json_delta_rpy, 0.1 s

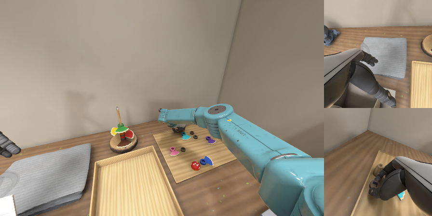R 635 -509 22, 34 -16 -93, -37 -93 3, 12, tips 16 28 124, 16 66 125, 7 44 71. L 586 132 284, -31 -40 -86, -79 -40 47, 96, tips 15 12 123, 21 -106 124, 4 -106 125. Base. Head -36 28. Camera 175 -53 530, 72 -51 -47, -58 -81 0

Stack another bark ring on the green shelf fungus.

{"right": {"position": {"x": 2.3, "y": 5.9, "z": 10.6}, "rotation": {"roll": 0.0, "pitch": 0.0, "yaw": 0.2}, "grip": 0.00, "thumb": {"thumb_x": -0.5, "thumb_y": -2.1, "thumb_z": 0.4}, "index": {"index_x": -0.7, "index_y": 1.8, "index_z": 0.2}}}
